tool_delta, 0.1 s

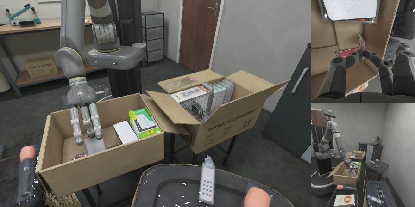R -249 436 429, 21 84 -50, 31 -54 -78, 0, tips 0 -10 175, 30 105 172, 0 8 178, -30 95 176. Camera 1075, -1 58 81, 100 2 0

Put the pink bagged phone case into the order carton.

R500501515500500500500t500510496i500503498m500484493r500500500
